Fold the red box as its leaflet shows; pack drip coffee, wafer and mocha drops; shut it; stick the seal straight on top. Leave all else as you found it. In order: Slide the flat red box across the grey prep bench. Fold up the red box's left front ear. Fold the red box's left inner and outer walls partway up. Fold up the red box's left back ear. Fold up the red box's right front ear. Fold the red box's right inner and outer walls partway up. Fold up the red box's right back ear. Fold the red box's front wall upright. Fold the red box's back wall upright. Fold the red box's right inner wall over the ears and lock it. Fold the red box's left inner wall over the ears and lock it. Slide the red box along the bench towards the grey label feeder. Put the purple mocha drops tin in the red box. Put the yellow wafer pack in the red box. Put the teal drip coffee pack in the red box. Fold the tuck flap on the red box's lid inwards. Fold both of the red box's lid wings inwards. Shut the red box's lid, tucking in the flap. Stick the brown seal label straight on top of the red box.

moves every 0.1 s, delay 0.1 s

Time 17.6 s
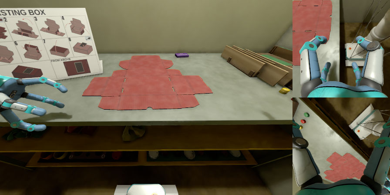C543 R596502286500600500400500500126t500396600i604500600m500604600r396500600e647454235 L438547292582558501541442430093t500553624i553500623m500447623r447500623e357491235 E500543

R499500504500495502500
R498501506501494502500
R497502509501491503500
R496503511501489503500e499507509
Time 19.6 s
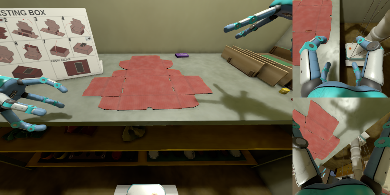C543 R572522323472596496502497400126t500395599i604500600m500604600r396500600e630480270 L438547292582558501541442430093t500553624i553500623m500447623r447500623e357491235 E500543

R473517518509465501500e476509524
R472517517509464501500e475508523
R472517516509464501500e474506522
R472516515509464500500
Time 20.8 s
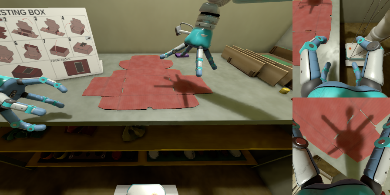C543 R537543340485599493599515505126t500395599i604500600m500604600r396500600e595486293 L438547292582558501541442430093t500553624i553500623m500447623r447500623e357491235 E500543

R481507505505473497500
R483506504505475497500
R485505504504477497500
R487504503504480497500
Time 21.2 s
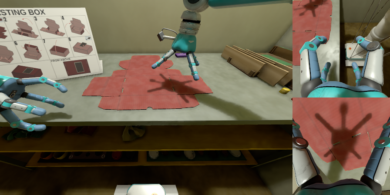C543 R530547343492600496589509544126t500395599i604500600m500604600r396500600e585485295 L438547292582558501541442430093t500553624i553500623m500447623r447500623e357491235 E500543

R488503503503482497500
R491502502503484497500
R492501502502487497500
R493500501502490498500
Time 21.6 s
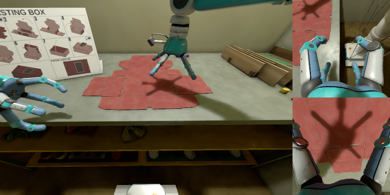C543 R525548344498600499575502566126t500395599i604500600m500604600r396500600e579485296 L438547292582558501541442430093t500553624i553500623m500447623r447500623e357491235 E500543

R495500500501493499500
R498500500501495499500
R499499500
hold
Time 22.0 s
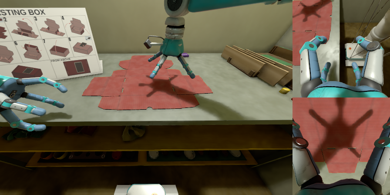C543 R523549345500600500568500573126t500395599i604500600m500604600r396500600e577484297 L438547292582558501541442430093t500553624i553500623m500447623r447500623e357491235 E500543

hold
hold
hold
R500498499
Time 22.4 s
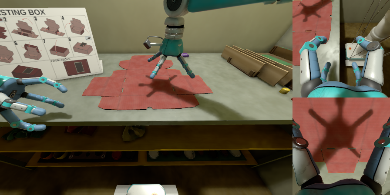C543 R523549345500600500568500573126t500395599i604500600m500604600r396500600e577484297 L438547292582558501541442430093t500553624i553500623m500447623r447500623e357491235 E500543

R500497499
hold
R500498499
hold
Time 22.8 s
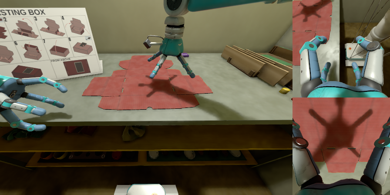C543 R523548345500600500568500573126t500395599i604500600m500604600r396500600e577484297 L438547292582558501541442430093t500553624i553500623m500447623r447500623e357491235 E500543

hold
R501508498t500506506i492500508m500492508r508500508
R501517497t500512510i488500511m500488511r512500511
R500521496t500510508i489500509m500489509r511500509
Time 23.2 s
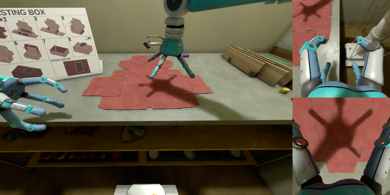C543 R523551344500600500568500573126t500399604i600500604m500600604r400500604e577486296 L438547292582558501541442430093t500553624i553500623m500447623r447500623e357491235 E500543

R500520497t500504501i496500502m500496502r504500502
R500518497i501500498m500501498r499500498
R500515497t500497496i508500493m500508493r492500493
R500511499t500505503i515500485m500515485r485500485
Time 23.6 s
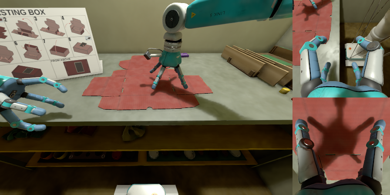C543 R523560343500600500568500573126t500407610i590500614m500590614r410500614e575491295 L438547292582558501541442430093t500553624i553500623m500447623r447500623e357491235 E500543

R501508500i514500486m500514486r486500486
R500507499t500507505
R500507499t500504502i501500498m500501498r498500498
Rt500511506i490500510m500490510r510500510
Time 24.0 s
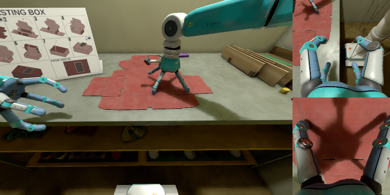C543 R523564343500600500568500573126t500413614i602500602m500602602r397500602e574492294 L438547292582558501541442430093t500553624i553500623m500447623r447500623e357491235 E500543

Rt500503502i495500505m500495505r506500505
R500500499500500500500i493500505m500493505r510500508
R501501497i497500501m500497501r508500504
R499500484i499500500m500499500r510500507
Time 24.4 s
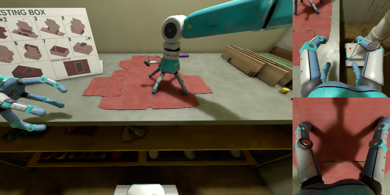C543 R523565343499600499568501573126t500414615i593500612m500593611r407500610e574493294 L438547292582558501541442430093t500553624i553500623m500447623r447500623e357491235 E500543

R497500469i502500497m500501498r504500502
R496500461i503500496m500502497r505500503
R496500460500501500500r505500503
R496500461
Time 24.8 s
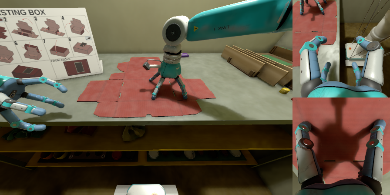C543 R522565331500600500568500573126t500415615i590500614m500591613r412500613e583494293 L438547292582558501541442430093t500553624i553500623m500447623r447500623e357491235 E500543

R496500461t500510505i503500497m500503498r514500507 L502496497
R496500460500501500500t500522508i488500507m500488508r532500511 L513484487
R496500460t500532509i473500513m500472514r548500511 L523472476
R497501460500501499500t500530508i473500512m500471514r546500509 L526471470
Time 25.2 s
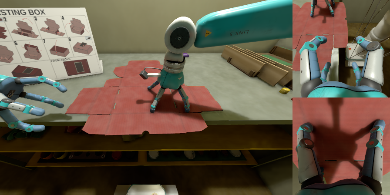C543 R520564315499600500569501572126t500423619i584500618m500588616r421500618e588495292 L442543288582558501541442430093t500553624i553500623m500447623r447500623e356486234 E500543

R497505460t500524505i466500507m500463509r544500506 L523480469
R497508460500501500500t500508503i473500502m500471504r525500504 L513503468
R498510461t500494499i488500499m500488500r505500502 L503523466
R499513473t500483497i500500498m500501499r490500500 L499533465
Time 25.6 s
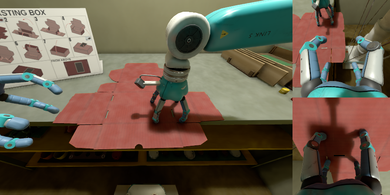C543 R518562300500600500570499572099t500447626i559500627m500559626r449500625e589496291 L450540275582558501542442430093t500553624i553500623m500447623r447500623e355484229 E500543

R500514487t500482496i510500497m500510498r482500498 L498533467
Rt500488498i518500496m500518497r473500496 L499521480
R502514495t500486494i530500488m500525490r460500487
Rt500489494i532500484r457500481
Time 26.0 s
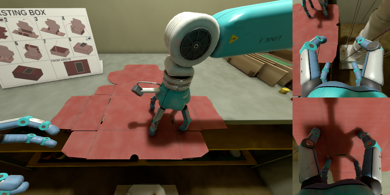C543 R517563296500600500570499572126t500427622i567500624m500570624r437500625e589497291 L449551264582558501541442430093t500553624i553500623m500447623r447500623e355487224 E500543

Ri524500485m500514491r472500482
Rt500493496i516500489m500509494r494500496
Ri498500501r507500504 L500499499
Rt500496497i491500506m500502498r511500507
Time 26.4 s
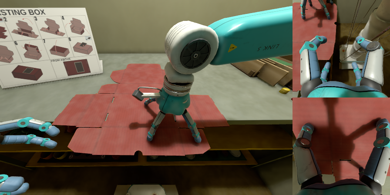C543 R518565295500600500570499572126t500416616i596500608m500588614r406500610e589498290 L449551264582558501541442430093t500553624i553500623m500447623r447500623e355487224 E500543

Ri489500508r508500505
R500499500500500500500m500498501
Rt500501501i494500504m500496503r503500502
Rt500502502i494500504r503500502
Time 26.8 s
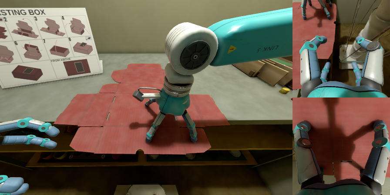C543 R518565295500600501570499571126t500414614i588500614m500589612r414500615e589498290 L449551263582558501541442430093t500553624i553500623m500447623r447500623e355487223 E500543

Ri493500504m500495504r503500502
R501497500i493500504m500494504r503500502
R501489503i492500504
R500486510m500494504
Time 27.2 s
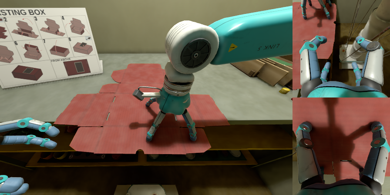C543 R518563296500600500570500571126t500416616i582500617m500585616r417500617e589497290 L449551263582558501541442430093t500553624i553500623m500447623r447500623e355487223 E500543

R499490522500501501500i499500500m500498501r500500499
R499498527500502501500i503500498m500501500r499500499
R499504521m500501499
R499509511
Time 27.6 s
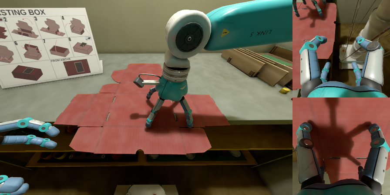C543 R517562305499600500571501570126t500416616i582500617m500583617r417500616e588495291 L449551263582558501541442430093t500553624i553500623m500447623r447500623e355487223 E500543

R499511504
R500510501
R501507500i501500500
R501506499500500501500
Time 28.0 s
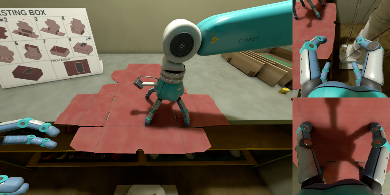C543 R517565307500600501571500570126t500415616i583500616m500585615r414500615e586496292 L449551263582558501541442430093t500553624i553500623m500447623r447500623e355487224 E500543

hold
Rt500501501r503500502
Rm500498502
Rt500502501r504500503
hold
R501506500r504500503
R501507497
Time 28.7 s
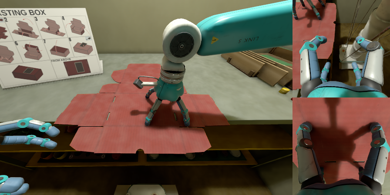C543 R517565307500600501571500570126t500416616i584500617m500585616r415500616e586496292 L449551263582558501541442430093t500553624i553500623m500447623r447500623e355487224 E500543

R502507491m500497502r505500503 L500499501500500499500
R502507485
R502507482r505500503 L501499500
R503507481r505500503
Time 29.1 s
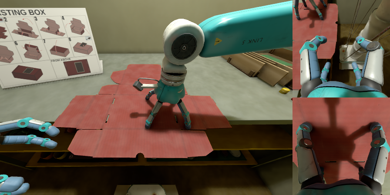C543 R517565303500600501571499570126t500416616i584500616m500585616r415500616e587497291 L449551264582557501541442430093t500553624i553500623m500447623r447500623e355487223 E500543

R503507481500499501500m500496502
R502507484r506500503
R502506490t500502501
hold
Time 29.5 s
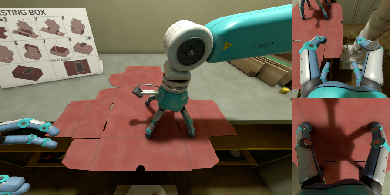C543 R517565298500600501570499571126t500416616i584500616m500584616r416500616e588497291 L449551264582557501541442430093t500553624i553500623m500447623r447500623e355487223 E500543

hold
R502507497t500502502m500496503 L502515501
L505530502
Rm500495503r506500504 L511527501
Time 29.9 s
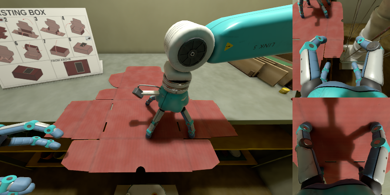C543 R517565297500600501570499571126t500416616i584500616m500585616r416500616e588497291 L450558264582557501541442430093t500553624i553500623m500447623r447500623e356493224 E500543

L517514501
L521499501
Rm500495503 L521486500
Rt500502501i499500500 L519471500
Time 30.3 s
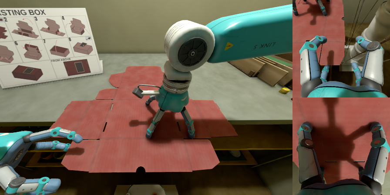C543 R517565297500600501570499571126t500416617i584500616m500585616r416500616e588497291 L458559264582557501541442430093t500553624i553500623m500447623r447500623e359499228 E500543

L519461500
Rm500494503r507500503 L527463500m500501500
L537473500
Ri499500501 L543489500m500503500
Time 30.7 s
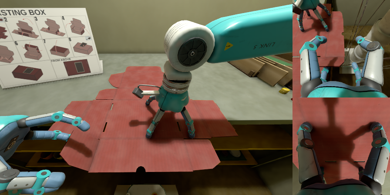C543 R517565297500600501570499571126t500416616i584500616m500584616r416500616e588497291 L470545264582557501541442429095t500553624i553500623m500445623r447500623e361500235 E500543

Rt500503501r507500504 L544505501
L538523501
L529532500m500503500
L516522499
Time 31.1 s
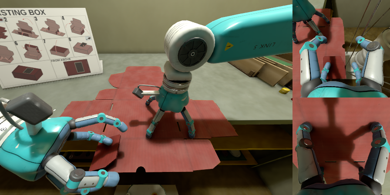C543 R517565297500600501570499571126t500416616i584500616m500584616r416500616e588497291 L486553265582557501541442430092t500553624i553500623m500448623r447500623e374519239 E500543

Rm500493504 L503504499
L487483500m500498500
L472468500m500497500
Ri498500501 L459471500m500497500
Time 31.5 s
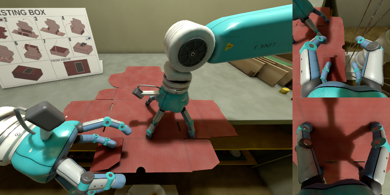C543 R517565297500600501570499571126t500416616i584500616m500584616r416500616e588497291 L483550265582557501541442430090t500553624i553500623m500450623r447500623e373518239 E500543

L452485499
L449500499
Ri498500502 L448510500
L448514502
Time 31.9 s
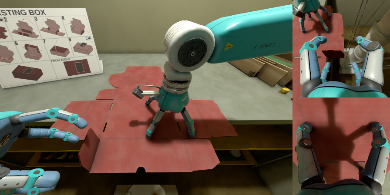C543 R517565297500600501570499571126t500416616i584500616m500584616r416500616e588497291 L460547264582557501541442430092t500553624i553500623m500448623r447500623e357491231 E500543

Rr508500505 L449514504
Ri497500502m500492505 L449513507
L450512511
Rt500502502i497500501 L458516517
